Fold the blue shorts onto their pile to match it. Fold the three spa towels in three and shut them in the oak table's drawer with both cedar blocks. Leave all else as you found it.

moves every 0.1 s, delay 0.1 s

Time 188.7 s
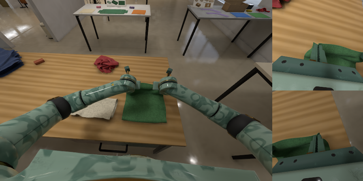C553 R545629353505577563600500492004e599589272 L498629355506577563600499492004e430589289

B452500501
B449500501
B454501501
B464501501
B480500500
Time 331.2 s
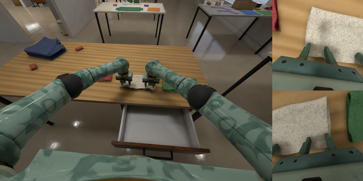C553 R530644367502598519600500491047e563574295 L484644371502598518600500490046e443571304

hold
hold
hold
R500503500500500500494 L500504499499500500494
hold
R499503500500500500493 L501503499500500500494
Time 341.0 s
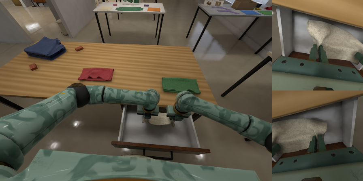C553 R561649305501600503600499494008e619584261 L520649307500600503600500493009e450580299

R500518497 L500518497
R500516495 L500516495
R500514494 L500515494
R500513493 L499513492
R499513491 L499512491
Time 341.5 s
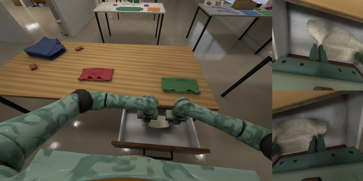C553 R561659303501600503600499494008e617589258 L521659305500600503600500494009e452586295

R499512491 L499512491
R499512490 L499513491
R500512491 L499512491
R499511491 L499511491
R499510490 L499510491
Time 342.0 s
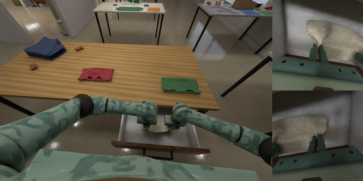C553 R561666298501600503600499494008e616591255 L520666300500600503600500493009e452589292

R499509490 L499510490
R500509490 L499509490
R500509490 L499508490
R499508490 L499508490
R499508490 L499508489
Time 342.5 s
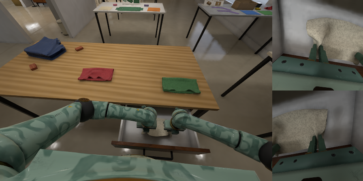C553 R561671294501600503600499494008e616592252 L520671296500600503600500494009e452592290

R499508490 L499508490
R499508490 L499508490
R500508489 L499508490
R500507490 L499507490
R500504494 L499504494
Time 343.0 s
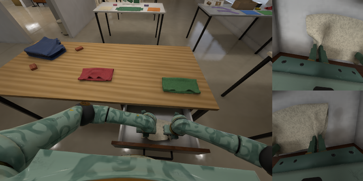C553 R560676288501600503600499494008e616594249 L519676291500600503600500493009e452595287

hold
hold
hold
R499503498 L500503498
R498506496 L500506496
R497507495 L500507496
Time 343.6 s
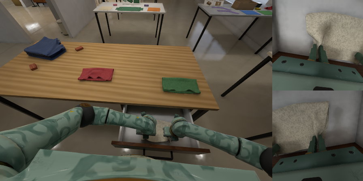C553 R560678286501600503600499494008e616595248 L519678289500600503600500494009e453596286

R498506496 L499506497
R499504498
hold
L500501499
hold
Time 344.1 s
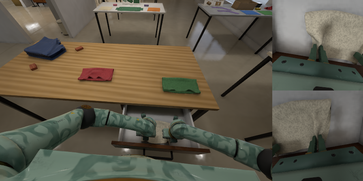C553 R560680285501600503600499494008e615596248 L519680288500600503600500493009e453597285

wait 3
R500500500
R500501500
hold
R499501499 L499501500
R499501499
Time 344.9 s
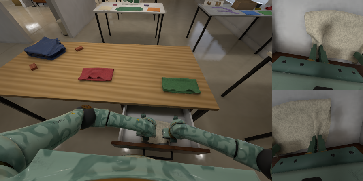C553 R559680285501600503600499494008e615596248 L519680287500600503600500493009e453597285

R500501500
R500501500
R500501500
hold
hold
R500501500
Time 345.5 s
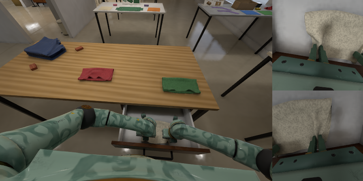C553 R559681285501600503600499494008e615596248 L519680287500600503600500493009e453597285

hold
hold
hold
hold
hold
R500501500
hold
hold
hold
hold
R500501500
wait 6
R501501500500500501505 L499501500500500500510
L498501500500500500506
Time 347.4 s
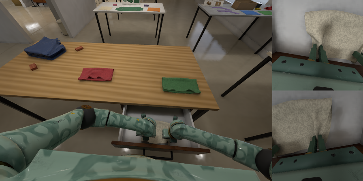C553 R559681285501600503600500494008e615596248 L519680287500600503600500493009e453597285

R502501499500500500510 L497501500500500500511
R502500499 L497500500
R503500499500500500505 L497500500500500500505
R503501500 L498500500
R503501500500501500507 L498500500500500500506
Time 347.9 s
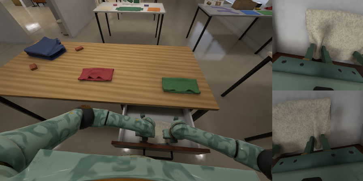C553 R561681285500600503600500494024e615596247 L518680287500600503600500493026e452597285

R503500500 L498500500
R503500499500500500505 L497501500500500500505
R503501499 L497501500
R503501499500500500507 L498501500500500500506
R503501499 L498501500
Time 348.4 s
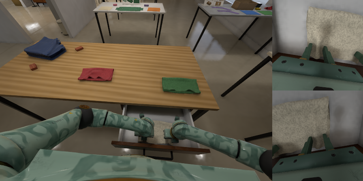C553 R562682285500600503600500494036e616595247 L517680287500600503600500493037e451597285

R503501500500500499506 L497502500500500500505
R503501500 L497502500
hold
hold
hold
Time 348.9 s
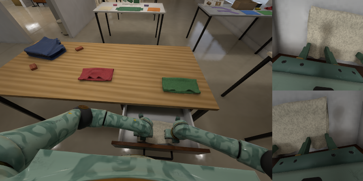C553 R563682285501600503600500493048e617595247 L516681288500600503600500493048e450597285

R501493500 L500492500
R501484500500500500497 L500484501500499500497
R499480501 L500480502
R500479501 L500480502
R499478502 L500479502
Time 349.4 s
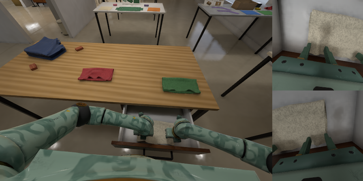C553 R563674285501600503600500493045e619592247 L516674288500600504600500494045e448594288

R499476503 L500477502
R500471504 L499472504
R500467506501500500500 L499468506501500500503
R499465506 L499465507
R499463508 L499462507
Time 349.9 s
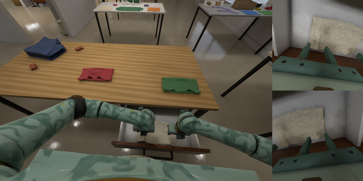C553 R563660287500600505600500493045e623588249 L515660290501600505600499494048e445590292

R499465510500500500500 L499464510500500501500
R499467514501500500500 L499468514501500501500
R499472520 L499472520
R499477525502500500500 L500476526502501500500
R499482530503500500500 L499482531503501500500
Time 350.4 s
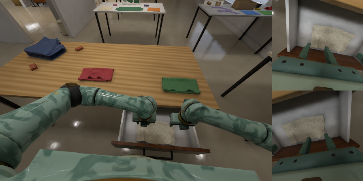C553 R563643295500600506600500493045e625581255 L515642298500600506600500494048e444579300

R499484533503501500500 L499484534503501500500
R500485533503501499500 L499485534503500500500
R499485533503500499500 L500485535503500500500
R499486534503500500500 L500486536503501500500
R499488536503501500500 L500488537503501499500
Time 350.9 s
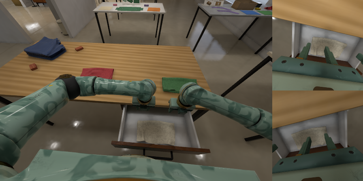C553 R562634315501599512600500493045e620578266 L514633319500599512600500492048e443571304

R500492538503501500500 L500492538504500499500
R500495540504501500500 L500495540504500500500
R500498541504501499500 L501498542504501500500
R500499541504500499500 L502500542503501499500
R500500542504500500500 L501501543503501499500
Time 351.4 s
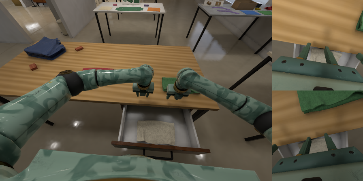C553 R561631336502598517600500491045e612577275 L514631340501599517600500491048e447568305

R500500543504501500500 L501500543504500499500
R500500543504501500500 L502500543504500499500
R500500539 L502500541504501500500
R500500524503500499500 L501500525
R500500508502500499500 L500500508
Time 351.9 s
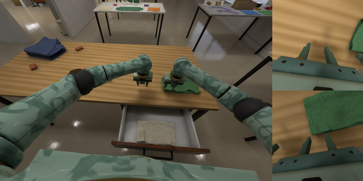C553 R561632355502598521600500490045e602576283 L515631360502598521600500490048e456567305

hold
hold
hold
hold
B500497500
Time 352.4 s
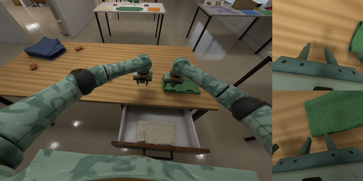C553 R561632356502597522600500490045e601576284 L515631361502598522600500490048e457567305

B500490500
B499480500
B499469500
B499461500
B499455500
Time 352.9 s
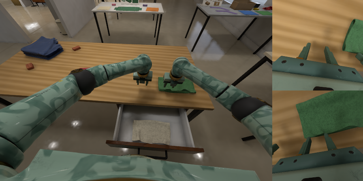C553 R561632356502597522600500490045e601576284 L515631361502598522600500490048e457567305

B499450500
B499448500
B498449500
B498452500
B499458500
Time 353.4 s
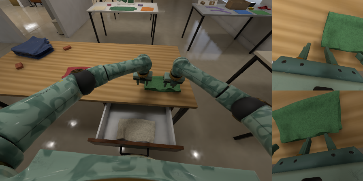C553 R561632356502597522600500490045e600576284 L514631361502598522600501490048e456567305

B500466500
B500475500
B499486499
hold
hold
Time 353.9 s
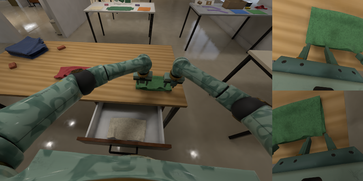C553 R561632356502597522600500490045e600576284 L514631361502598522600501490048e457567305

hold
hold
hold
hold
hold
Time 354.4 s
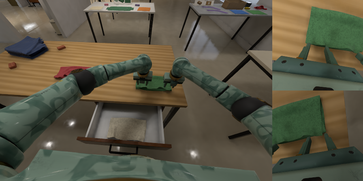C553 R561632356502597522600500490045e601576284 L515631361502598522600500490048e457567305

hold
hold
R497504503 L500505502
R494510507499500500500 L499510504
R492512510498500500500 L499512506
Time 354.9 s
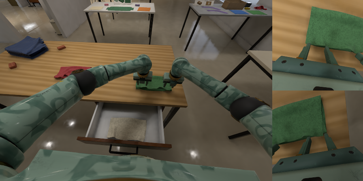C553 R560634358502598522600500490045e598577285 L514634362502598522600500490048e458567305

R492511510 L500511506
R493511508499500500500 L500511505
R495510507499500500500 L500510504
R497509505 L500509503
R499508503 L499508502
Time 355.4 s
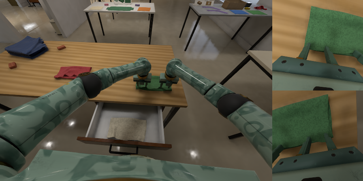C553 R557640362502598519600500491045e590577288 L514640365502598522600500490048e464569303

R502507501 L499506501501500500497
R502505500 L499504501
R503504500 L499503501
R504503500 L499503500
R505502499 L499502500
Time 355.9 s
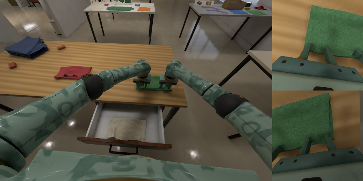C553 R558643363502598519600500491045e589578288 L514642365502597522600501490045e465570302

R505501499
R505500499 L499500500500500500503
R505501499 L498501500500500500503
L499501500500500500497
hold
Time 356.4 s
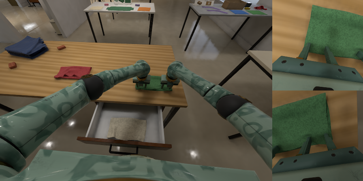C553 R560643362502598519600500491045e591578288 L513643366502597523600501490045e465570302

L500499499
hold
hold
hold
L500501500500500500503
R500501500 L500502500
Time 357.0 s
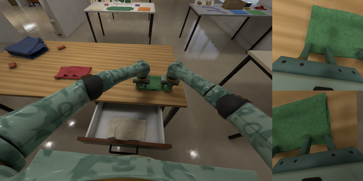C553 R560643362502598519600500491045e591578287 L513643365502597523600501490045e464570302

R500502500 L500503499500500500497
R500502500 L500503499
R500502500
L500502500
R500503499 L500503500
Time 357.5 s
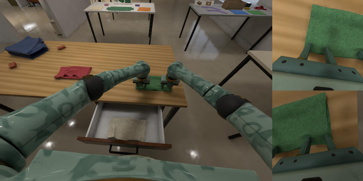C553 R560644363502598519600500490045e590579288 L513644366502597523600501490045e465571302

hold
L500503499500500500503
hold
R501503500
L499503500
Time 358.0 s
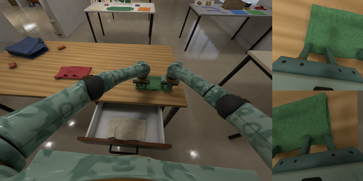C553 R560644363502598519600500490045e590579288 L514644366502597523599501490047e465571302

hold
hold
R500504500
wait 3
R500503499500500500495 L500503500499499500493
L501504500
R499503500499500500494 L501503499500500500491
R498504500 L501503499
